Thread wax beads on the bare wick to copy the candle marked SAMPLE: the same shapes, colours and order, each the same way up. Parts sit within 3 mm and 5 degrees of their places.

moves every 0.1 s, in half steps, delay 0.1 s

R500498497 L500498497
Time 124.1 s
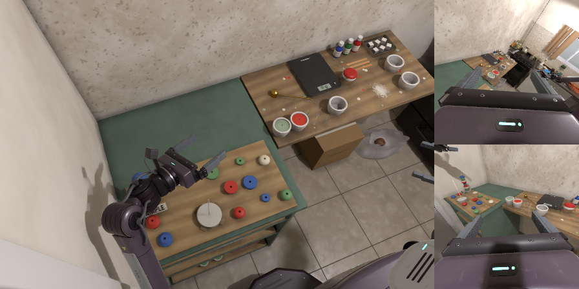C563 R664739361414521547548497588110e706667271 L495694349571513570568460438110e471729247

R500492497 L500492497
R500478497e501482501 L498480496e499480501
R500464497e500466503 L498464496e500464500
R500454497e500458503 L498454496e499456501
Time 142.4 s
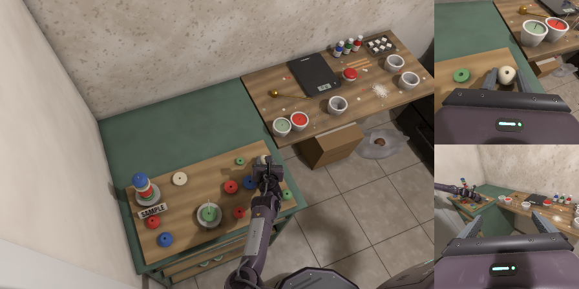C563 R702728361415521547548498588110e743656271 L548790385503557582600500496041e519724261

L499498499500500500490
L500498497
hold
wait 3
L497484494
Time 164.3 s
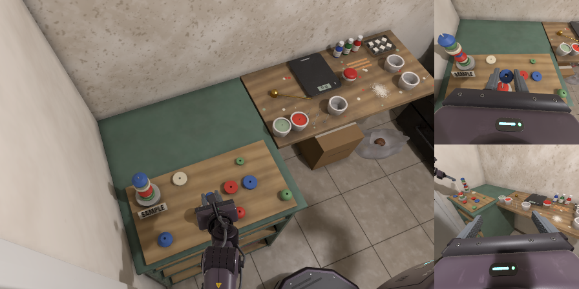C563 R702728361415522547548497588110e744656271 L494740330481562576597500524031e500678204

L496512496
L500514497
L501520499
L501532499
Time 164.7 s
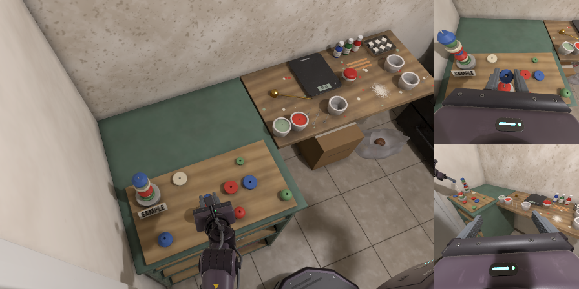C563 R702728361415522547548497588110e744656271 L494745330481562576597500524031e499679204

L500546497
L500566497
L500580497
L500576497
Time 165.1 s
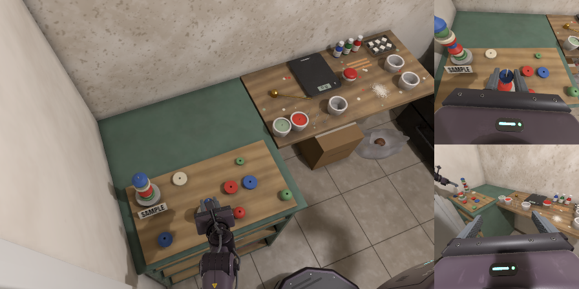C563 R702728361415522547548497588110e744656271 L493758330481562576597500524031e499684207

L500564497
L500544497
L501526499500500500523
L501510499
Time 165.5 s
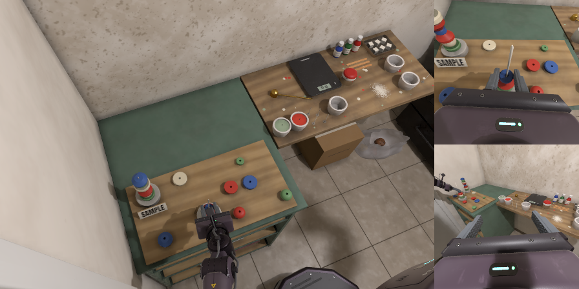C563 R702728361415522547548497588110e744656271 L493769330481562576597500524031e499690210

hold
hold
hold
hold
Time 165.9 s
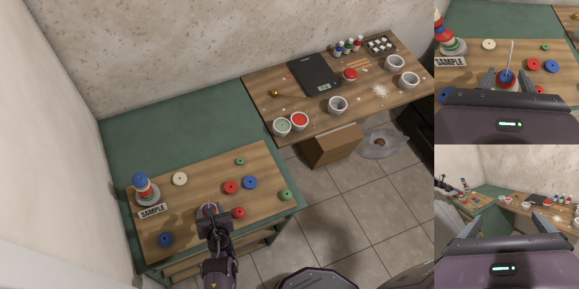C563 R702728361415522547548497588110e744656271 L494769330481562576597500524054e499690210

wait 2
L503492484500498500500
L511484470500496500500
L528480463500490500500
L541480470501480501500
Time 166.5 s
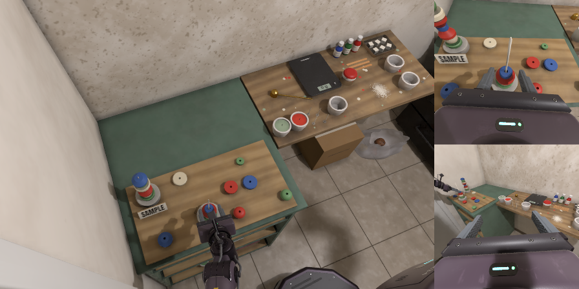C563 R701728361415522547548497588110e744656271 L498766324476562575595500530054e499686207

L551490492501472501500
L555502517503466500516e495550541
L553512543503464500500
L548520560501462501500
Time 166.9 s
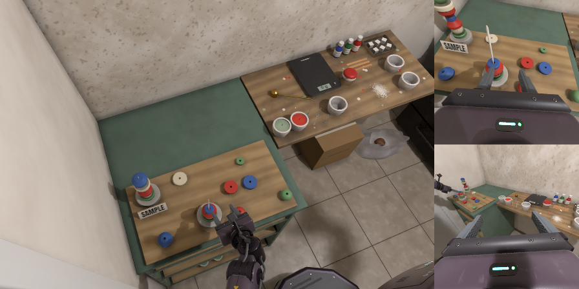C563 R702728361415522547548497588110e744656271 L509767330458561567585500553054e498695215

L539528573501462501500
L532530581501464501500
R501498496 L524530578501466501500
L516528569501468501500
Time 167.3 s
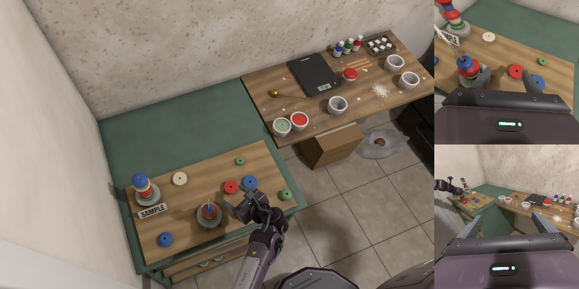C563 R702728361415522547548498588110e743656271 L515773346443560556570500572070e505715238

L507528546501478501500
L498526523501490501500
L495516506
hold
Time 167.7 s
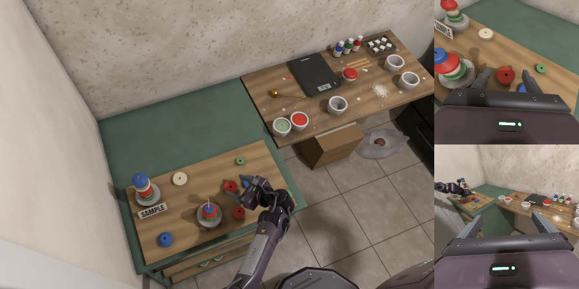C563 R702728361415522547548498588110e743656271 L516778353436559550561500579070e510720249

L498500496500500500500
hold
L500502500
L494508503
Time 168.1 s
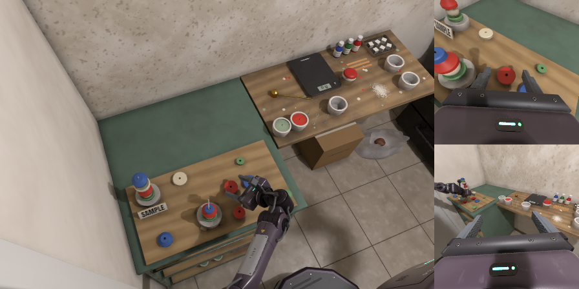C563 R702728361415521547548498588110e743656271 L516779353436559549561500579070e510720249

L490518505
L486534506
L486544509
L489538506
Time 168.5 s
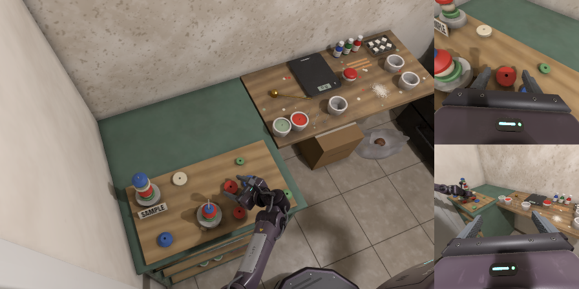C563 R702728361415522547548498588110e743656271 L513787356436559549561500579070e512721252

L494526503500500500460
L496514499500500500460
L497508497500500500460
hold
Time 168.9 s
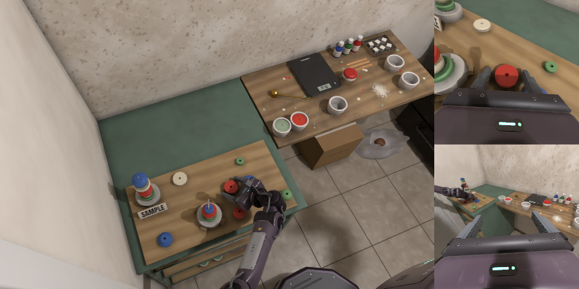C563 R702728361415522547548498588110e743656271 L512790356436559549561500579070e513722253

L500500497
L500498497501500499460
L500498497500500500490
L499498499500500500490
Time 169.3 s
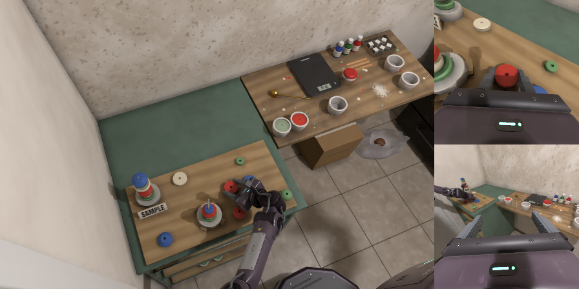C563 R702728361415522547548498588110e743656271 L512790356436559549561500579049e513722253

L499498499500500500490
L500500497
hold
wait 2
L500486497
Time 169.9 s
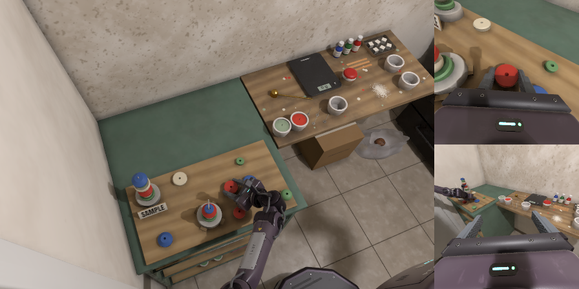C563 R702728361415521547548498588110e743656271 L512790356436559549561500579049e513722253

L498470496
L495448490500502500500
L494432483500506500500
L490420475500510500500
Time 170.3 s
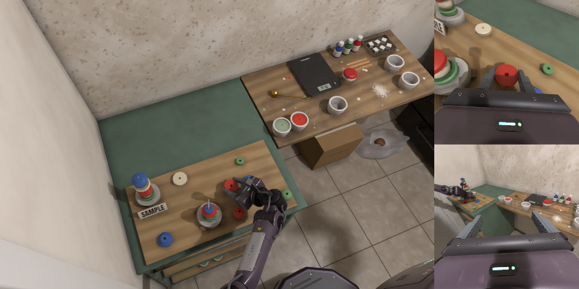C563 R702728361414521547548498588110e743656271 L512782355437559550562500578049e510720248

L487414469501514499500
L486412468501516499500
L486412468500514500500
L487410469500512500500e506512440
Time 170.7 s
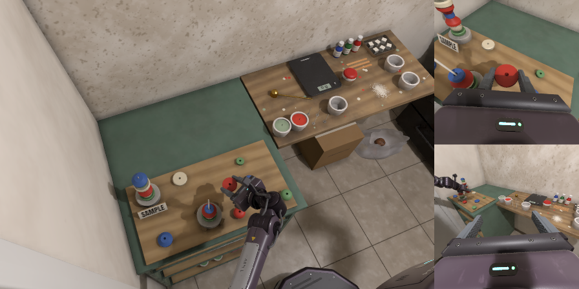C563 R702728361414521547548497588110e744656271 L509763349443560557570500571049e505716234

L490412472500512500500e520528448
L489418474500512500500e528538463
L489426476501510501500e534544480
L491444481500506500500e532544497
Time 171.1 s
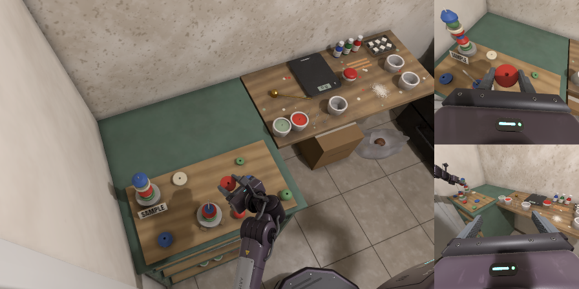C563 R702728361415521547548497588110e744656271 L508745343449559562577500564049e511724224

L491464486500504500500e527532506
L494482492
hold
L499498499
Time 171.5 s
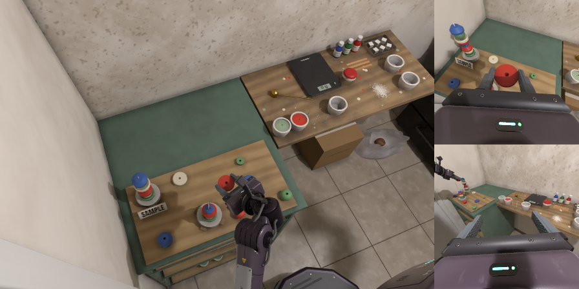C563 R702728361415522547548498588110e744656271 L506739341450559563579500562049e515728225

hold
L498500496
L490500491
L479498481
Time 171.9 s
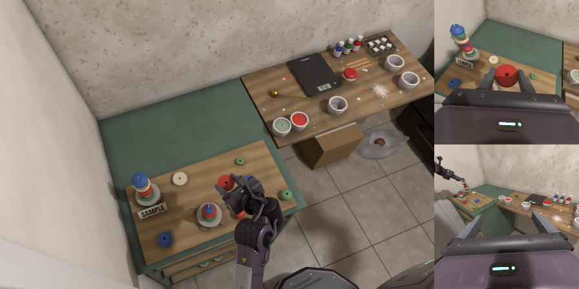C563 R702728361415522547548498588110e744656271 L506739340450559563579500562049e514728224

L463498469
L451500461
L451502461e491474454
L460504467e492476461
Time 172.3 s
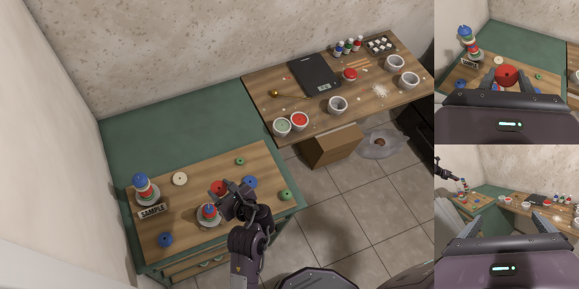C563 R702728361414521547548498588110e744656271 L498739334450559564579500562049e512723215

L473506479e493478472
L485506487
L491508492
L497510494
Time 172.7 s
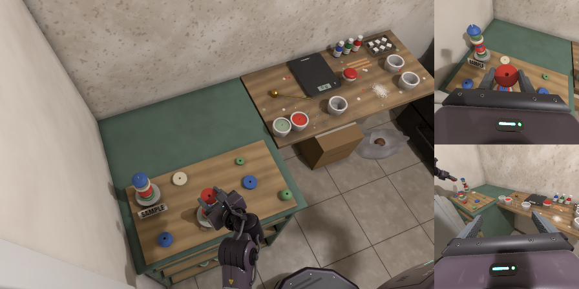C563 R702728361415522547548498588110e744656271 L493740330450559563579500562049e511719210

L500514497
L500518497
L500528497
L500540497
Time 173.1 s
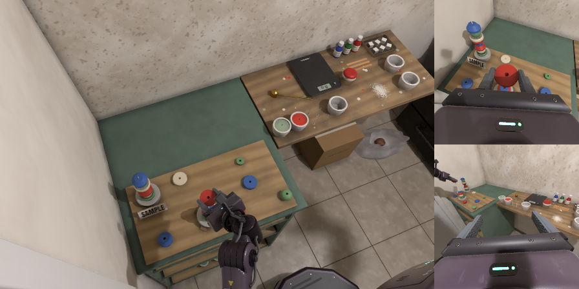C563 R702728361415522547548498588110e744656271 L492744330450559563579500562049e510717208

L500558497
L500570497
L500568497
L500556497
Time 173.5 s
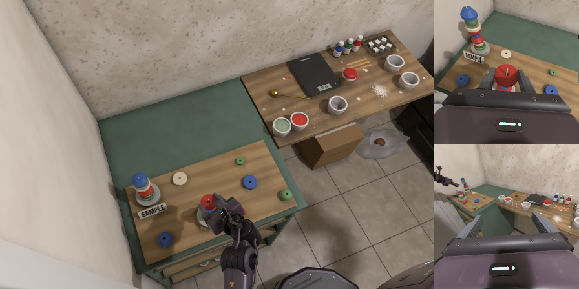C563 R702728361415522547548497588110e744656271 L493758330450559563579500562049e509715206

L500538497
L500522497500500500525
L500510497
hold
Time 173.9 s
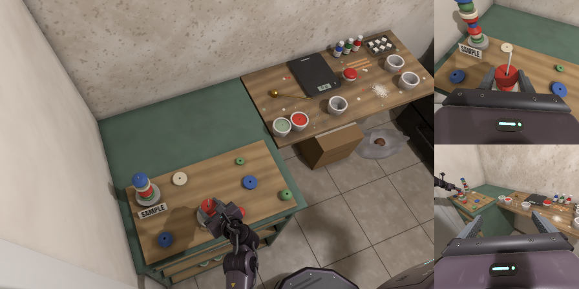C563 R702728361415522547548498588110e744656271 L492765330450559563579500562055e510716207

hold
hold
hold
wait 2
L508490488
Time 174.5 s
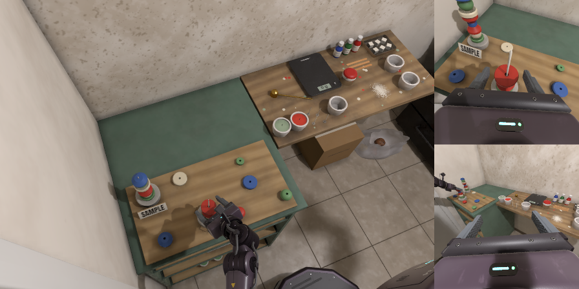C563 R702728361415522547548498588110e744656271 L492765330450559563579500562074e510716207

L513480482500502500500
L505464488501506501500e495480485
L489452503503510500500
L470448527500516500500
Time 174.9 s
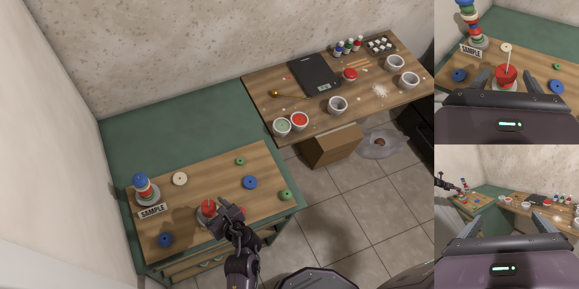C563 R702728361414521547548497588110e744656271 L493758329453559566581500558074e508711204

L451446548501520501500
L436452558503524500500
L431460559503526500506
L433478553503526500500
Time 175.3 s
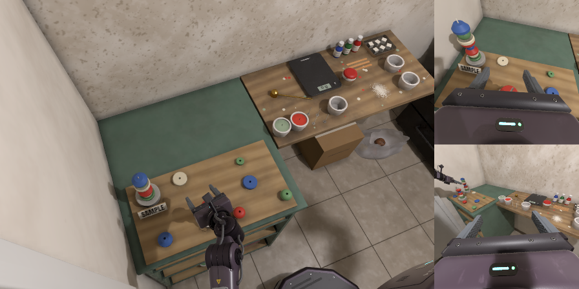C563 R702728361415522547548498588110e744656271 L482749339463558573589500545074e506712212

L439500547501528501500
L447534544503530503500
L460564542504530501500
L472582540503526500500
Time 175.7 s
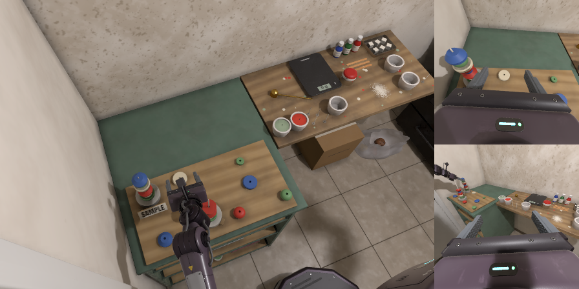C563 R702728361415522547548497588110e744656271 L469753350479556580597500525080e505715223

L482588538503524500500
L489590533503520503500
L493582529503514503500
L498560520501508501500
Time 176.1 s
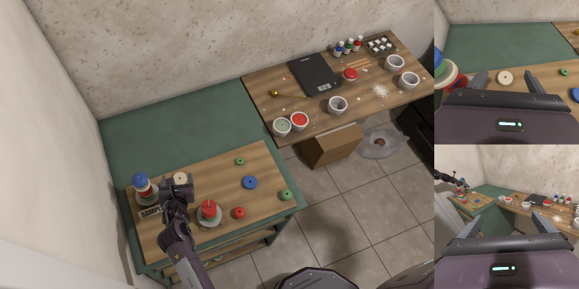C563 R702728361415522547548497588110e744656271 L465771359493555583600500508080e508719238

L501538511500504500500
L500518503
hold
L500500497
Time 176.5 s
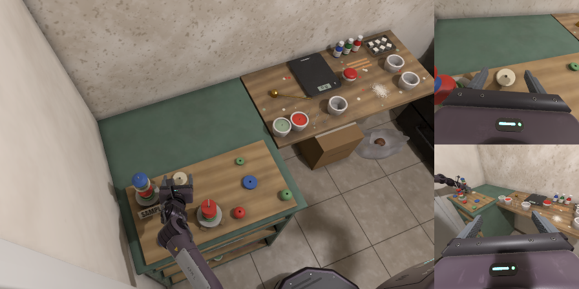C563 R702728361415522547548498588110e744656271 L465779361496554584600500505080e509720243

hold
L500500500
L502508504
L502518510
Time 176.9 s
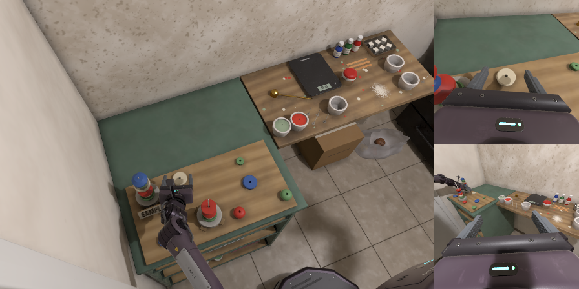C563 R702728361415522547548497588110e744656271 L465779362495554584600500506080e509720244

L499534516
L498542517
L501538514
L502526507500500500460
